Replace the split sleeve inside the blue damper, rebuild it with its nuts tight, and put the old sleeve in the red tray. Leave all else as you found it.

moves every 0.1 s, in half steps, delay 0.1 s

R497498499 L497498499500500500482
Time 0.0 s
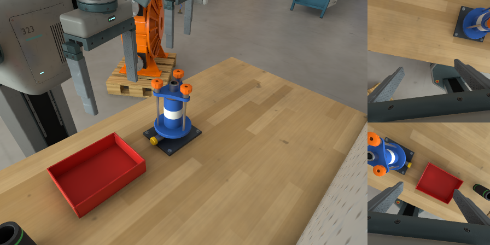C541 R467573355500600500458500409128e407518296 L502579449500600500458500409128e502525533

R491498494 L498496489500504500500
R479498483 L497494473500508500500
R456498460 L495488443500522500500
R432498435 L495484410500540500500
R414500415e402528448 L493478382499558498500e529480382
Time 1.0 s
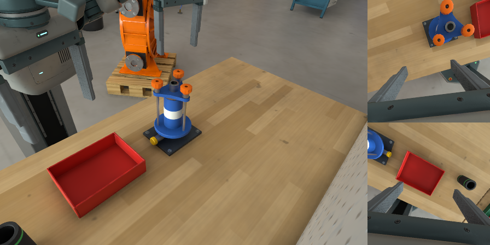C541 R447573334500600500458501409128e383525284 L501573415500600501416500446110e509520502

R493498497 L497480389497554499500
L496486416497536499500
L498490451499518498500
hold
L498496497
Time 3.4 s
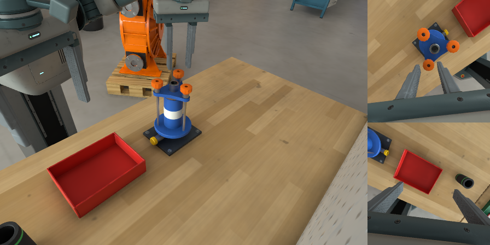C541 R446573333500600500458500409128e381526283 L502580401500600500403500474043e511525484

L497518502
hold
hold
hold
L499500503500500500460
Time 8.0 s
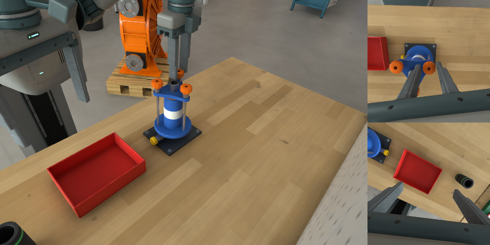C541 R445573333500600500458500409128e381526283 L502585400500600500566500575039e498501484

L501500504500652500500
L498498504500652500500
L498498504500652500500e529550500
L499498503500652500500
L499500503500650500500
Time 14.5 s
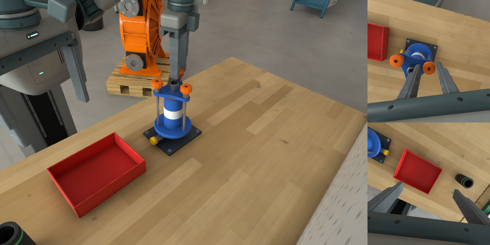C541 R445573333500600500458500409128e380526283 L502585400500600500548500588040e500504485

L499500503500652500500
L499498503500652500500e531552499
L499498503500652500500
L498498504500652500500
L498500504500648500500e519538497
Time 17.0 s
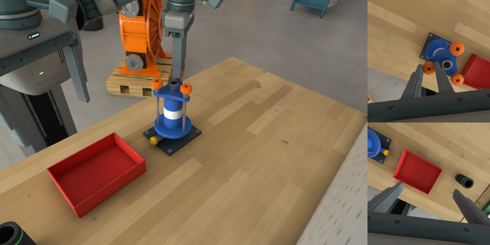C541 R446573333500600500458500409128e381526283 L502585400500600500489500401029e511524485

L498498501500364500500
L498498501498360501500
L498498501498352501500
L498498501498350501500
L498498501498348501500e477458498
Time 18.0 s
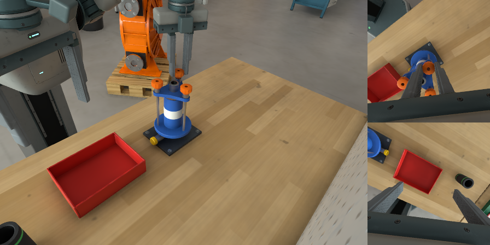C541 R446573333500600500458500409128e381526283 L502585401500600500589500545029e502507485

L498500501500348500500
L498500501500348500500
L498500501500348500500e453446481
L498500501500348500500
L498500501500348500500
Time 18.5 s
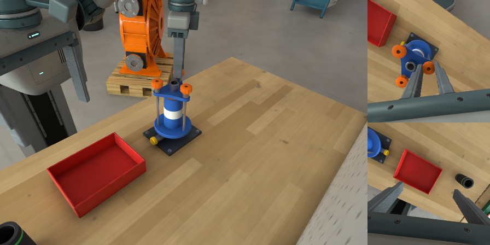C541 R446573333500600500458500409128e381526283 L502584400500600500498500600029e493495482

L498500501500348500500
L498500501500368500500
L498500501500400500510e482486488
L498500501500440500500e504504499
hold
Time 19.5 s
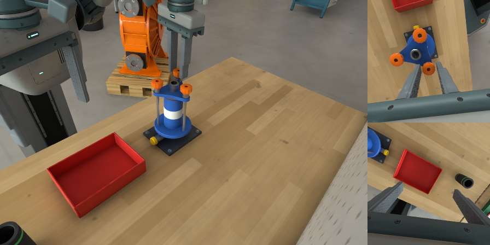C541 R445573333500600500458500409128e381526283 L502584400500600500444500583039e488490480

L499500503500650500500
L499498503500650500500e548558511
L499498503498650501500
L499498503500650500500
L499500503500650500500e537556504
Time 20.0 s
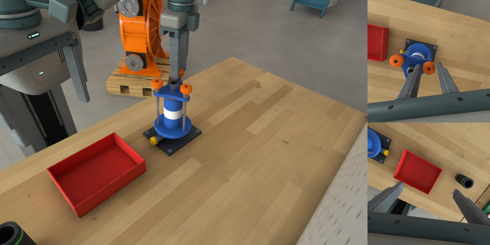C541 R446573333500600500458500409128e381526283 L502584400500600500549500587039e499502484

L499500503500650500500
L499498503498650501500
L499498503498650501500e529550500
L499498503500650500500
L498500501500650500500
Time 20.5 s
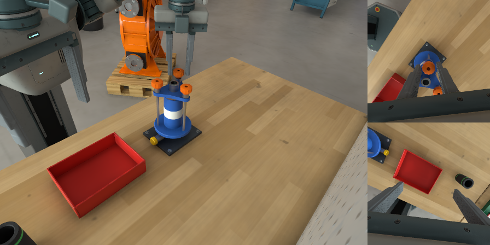C541 R446573333500600500458500409128e381526283 L502584400500600500600500496039e506513486

L497500502500650500500e523546494
L498498501500650500500
L499498503499650498500
L499498503500650500500e518544495
L498500504500650500500
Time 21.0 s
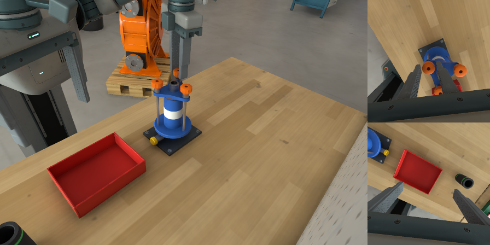C541 R446573333500600500458500409128e381526283 L502584400500600500541500409039e510522485

L499498503500650500500
L498498501500650500500e513538491
L499498503500650500500
L499498503499652498500
L498500504499652498500e511538488
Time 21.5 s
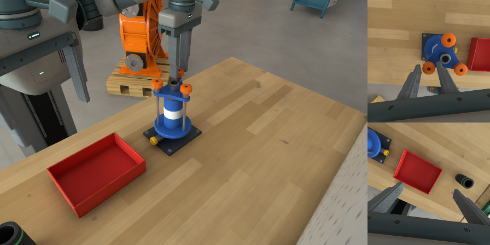C541 R446573333500600500458500409128e381526283 L502584400500600500437500422039e514531484

L499500503499650498500
L498498501502620499500
L497498502502572499500
L498498501
hold
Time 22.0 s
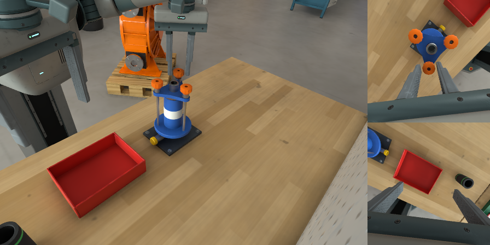C541 R446573333500600500458500409128e381526283 L502584400500600500400500497039e515537482

hold
L499498503500500500461
hold
L498498504
hold
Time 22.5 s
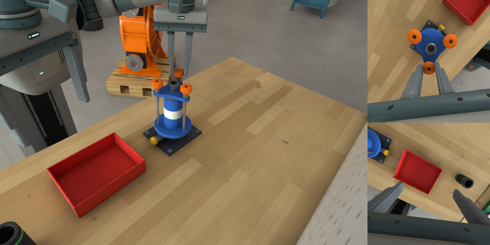C541 R446573333500600500458500409128e381526283 L502584400500600500400500498029e516537482

hold
L498498504500470500500e492470510
L499500506500424500500e486450514
L499500506498382501500
L499500506500362500500
L499500506500354500500e488464508
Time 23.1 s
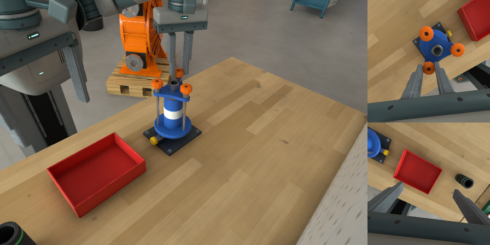C541 R445573333500600500458500409128e381526283 L502584400500600500410500456029e514531484

L498500504501352502500
L498500504498348501500e484460506
L498500504498348501500
L498500504498350501500e482460505
L498500504498358501500e488472503
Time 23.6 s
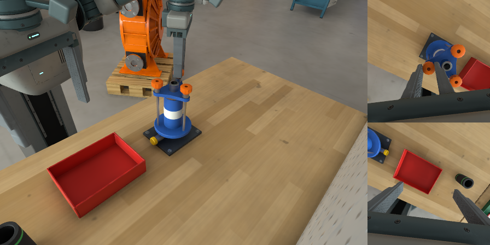C541 R446573333500600500458500409128e381526283 L502584400500600500498500400029e511523485

L498500504498364501500
L498500504498364501500
L498500504498356501500
L498500504498352501500e480462499
L498500504500348500500
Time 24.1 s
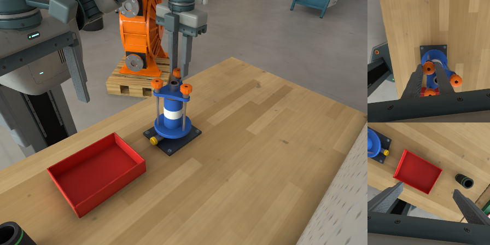C541 R446573333500600500458500409128e381526283 L502584401500600500585500447029e507516486

L498500504500348500500
L498500504500348500500e469452494
L498500504500348500500
L498500504500348500500
L498500504501348502500e462450487
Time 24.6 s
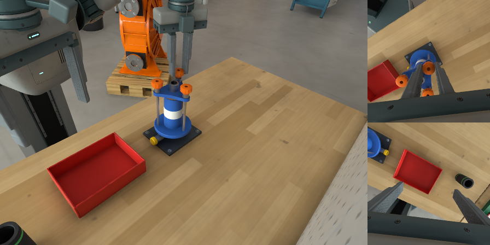C541 R446573333500600500458500409128e381526283 L502584401500600500585500553029e501506486

L498500504501348502500
L498500504500348500500
L498500504500352500500
L498500504500380500500e461458481
L498500504500414500510
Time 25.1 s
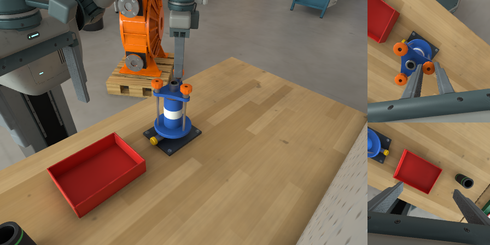C541 R446573333500600500458500409128e381526283 L502584400500600500491500600029e493494483

L498500504500454500500
hold
hold
L499498503500508500500
L498498501500550500500
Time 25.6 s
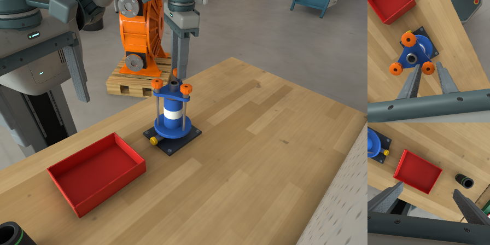C541 R446573333500600500458500409128e381526283 L502584401500600500463500593039e488490481

L499498503500598500500
L499498503500634500500e549552515
L501500504500648500500
L499498503500650500500
L499498503498652501500e544558511
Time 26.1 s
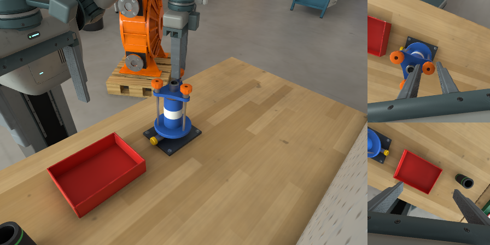C541 R446573333500600500458500409128e381526283 L502584401500600501539499592039e495497484

L499498503498652501500
L499500503497652499500
L498500501499652498500e534554501
L499498503499652498500
L499498503500652500500
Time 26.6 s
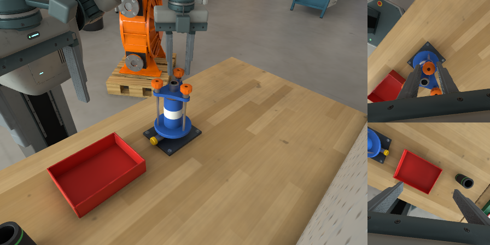C541 R446573333500600500458500409128e381526283 L502584401500600500600500505039e504509486

L499498503500652500500e527550497
L499500503500652500500
L498498504500652500500
L498498504500652500500e520544491
L498498504500652500500
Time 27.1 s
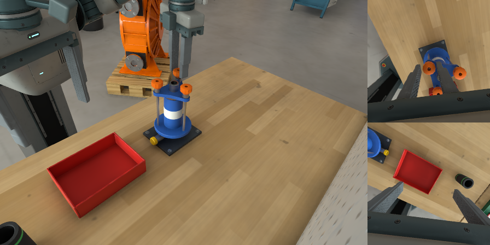C541 R446573333500600500458500409128e381526283 L502584401500600500548500412039e509519486

L499500503499652498500
L498500501499652498500e517542489
L498500501499650498500
L498498501502646499500
L499498503502646499500e511536488
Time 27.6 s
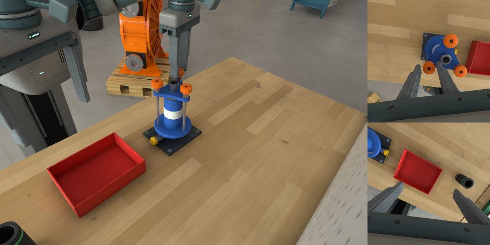C541 R446573333500600500458500409128e381526283 L502584401500600500443500418039e513528485

L499498503500642500500
L499498503500620500500
L498500504500590500461
L499498503499552498500
hold
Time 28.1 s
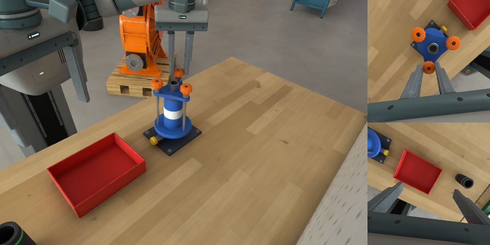C541 R446573333500600500458500409128e381526283 L502584401500600500400500492030e515535483

hold
L499498503500498500500
L499498503500460500500e496484501
L499498503500412500500
L499498503500372500500
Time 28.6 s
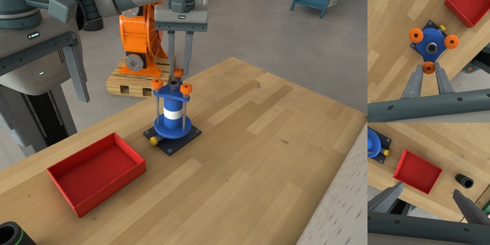C541 R446573333500600500458500409128e381526283 L502584401500600500401500487029e515535483

L499498503500356500500e489466505
L499498503500352500500
L499498503500350500500
L499498503500348500500e486462504
L499498503500348500500
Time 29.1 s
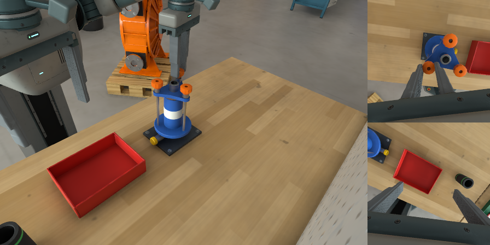C541 R446573333500600500458500409128e381526283 L502584400500600500462500408029e513528485

L499498503500350500500
L501498504501350502500e482460502
L501498504501350502500
L499498506501348502500
L499498506500348500500e477456498
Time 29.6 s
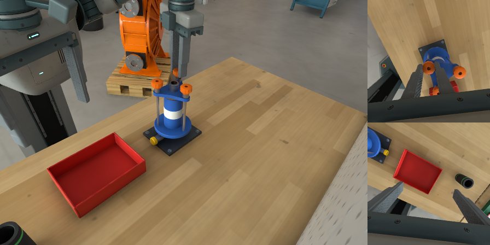C541 R445573333500600500458500409128e381526283 L502584400500600500565500424029e509519486

L499498506500350500500
L499498506501350502500e472450497
L499498506501350502500
L499498506501348502500
L496498505501350502500e467452491
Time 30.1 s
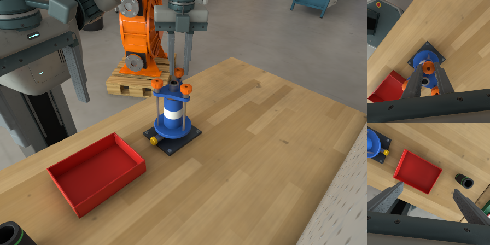C541 R446573333500600500458500409128e381526283 L502584400500600500597500525029e504509486

L496498505501350502500
L496498505501350502500
L496498505501348502500e457448483
L496498505501348502500
L496498505500350500500
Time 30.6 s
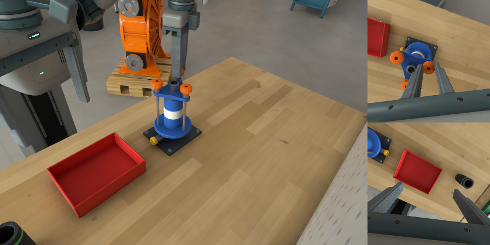C541 R446573333500600500458500409128e381526283 L502584400500600500521500598029e496498484

L496496505500350500500e446446474
L495496503500350500500
L495494503500352500500
L497494502500390500500
L497494502500438500500
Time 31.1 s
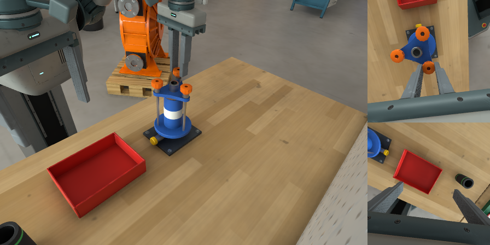C541 R446573333500600500458500409128e381526283 L502584401500600500423500564029e484486479

hold
hold
hold
L497482502e511506505
L499464503498504501500e521514517
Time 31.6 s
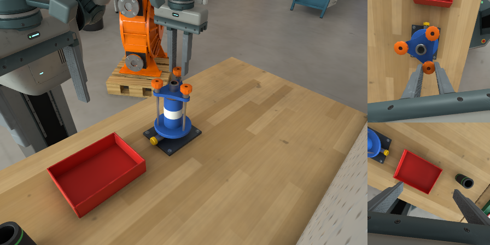C541 R446573333500600500458500409128e381526283 L502583401501600500413500550029e480483477

L508438509498524501500e540530538
L522426519498548501500e547538545
L549444534500576500500
L572478546500594500500
L587528555500610500500
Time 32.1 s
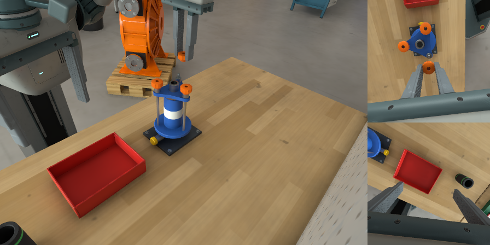C541 R445573333500600500458500409128e381526283 L507572404500600500432500573029e487488485

L590564555500620500500
L583590552499626498500
L574604549499628498500e566598537
L562612542499628498500
L553618536501630497500
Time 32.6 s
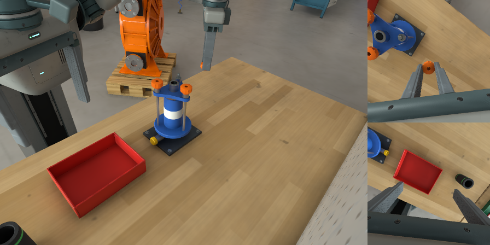C541 R446573333500600500458500409128e381526283 L525587414499600500514500599029e502507496

L546622529499630498500
L538628525499628498500e543598514
L528632520499626498500e537594509
L519630514499618498500
L511616509499584498500
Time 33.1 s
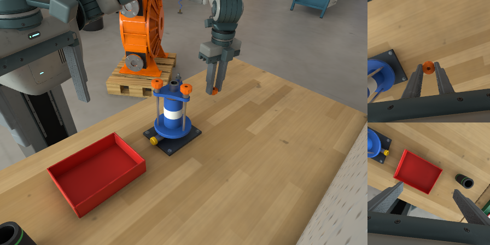C541 R446573333500600500458500409128e380526283 L534614420500600500588500547029e512527501

L506596506499546498500
L501570504
L497546502
L498522501
L497508499
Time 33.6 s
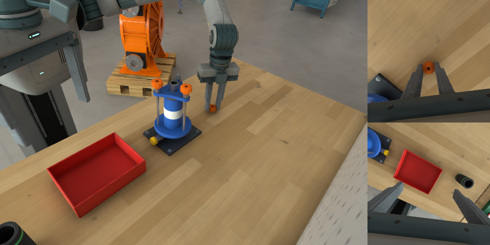C541 R446573333500600500458500409128e380526283 L535632421500600500598500520029e516540501

L498500501
hold
hold
L498498501500500500514
hold
hold
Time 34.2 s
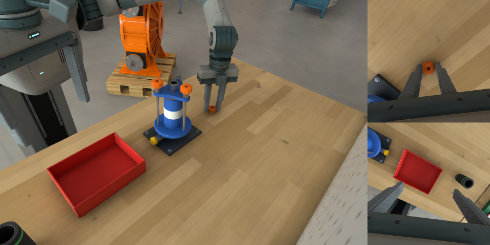C541 R446573333500600500458500409128e381526283 L535633421500600500598500520043e516541501

hold
L498490501
L498476501
L498448501500514500500
L496416501500534500500e489462502
L494388499500566500500e486454504
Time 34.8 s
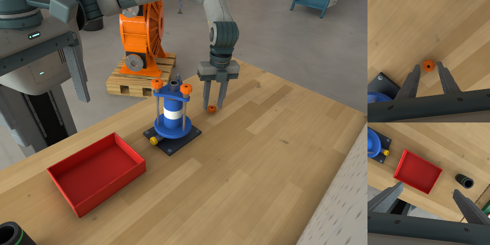C541 R446573333500600500458500409128e381526283 L535628421500600500599500517043e516539501

L489372495500594500500e485452503
L483368490500614500500e486456497
L476368485500624500500
L468370481500628500500
L460374476502628499500
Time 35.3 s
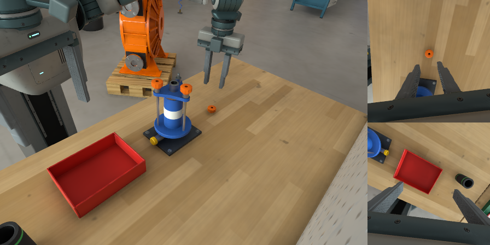C541 R446573333500600500458500409128e381526283 L532601419500600500585500447043e512529502

L452378467502628499500e488462465
L443386461502628499500e488462453
L430394453500628500500e488464446
L421406447500628500500e489472440
L411420439500628500500e489478430
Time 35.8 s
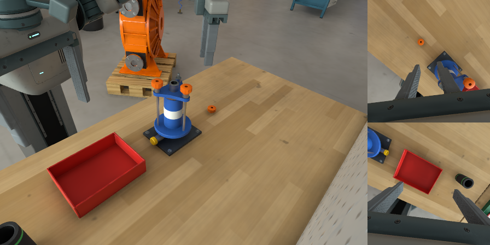C541 R446573333500600500458500409128e381526283 L521577410500600500506500400043e510521496

L405436434500628500500e491484422
L397460429500628500500e492494416
L393482427500628500500e495506410
L397514429500628500500e500524411
L406546435500628500500e505542415
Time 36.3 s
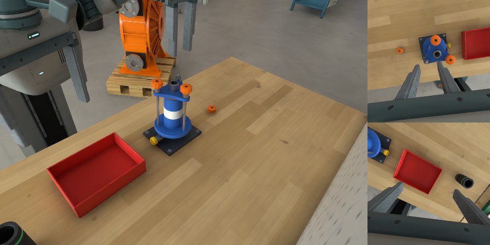C541 R446573333500600500458500409128e381526283 L500567395500600500423500436043e508517480

L426572451500606500500
L451586470500568500500
L474578486498532501500
L489562498
L497538502
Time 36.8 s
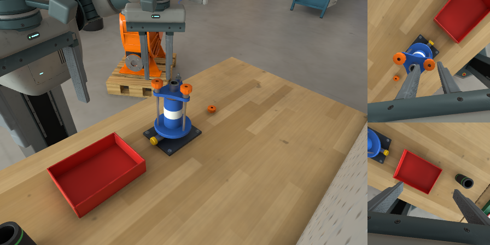C541 R446573333500600500458500409128e381526283 L488582386500600500400500490043e510527467

L498518504
hold
hold
L499498503
hold
L499498503500500500460
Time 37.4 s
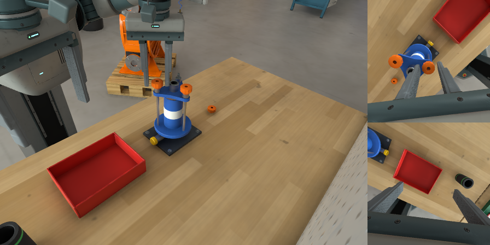C541 R446573333500600500458500409128e381526283 L488585386500600500400500490043e511530467

L499498503500500500460
L499498503500500500470
hold
L499498503500474500500
L499498503500426500500e492476503
L498498501500380500500
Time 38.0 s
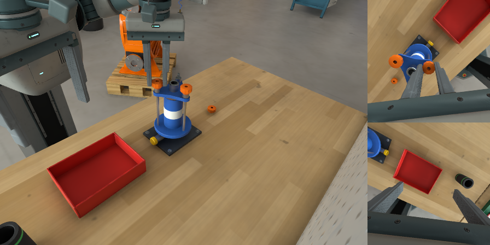C541 R446573333500600500458500409128e381526283 L488585386500600500401500488030e511530467

L498498501500356500500
L498498501500350500500e483458504
L498498501500348500500
L498498501500348500500e478452503
L500498500501348502500
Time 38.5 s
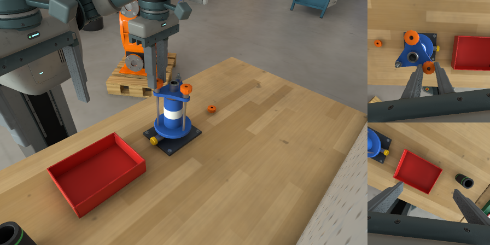C541 R446573333500600500458500409128e381526283 L488585386500600500454500411030e508521469

L500498500501348502500e475452502
L501498502500346500500
L501498502500346500500
L501498502500348500500e468450500
L501498502500348500500
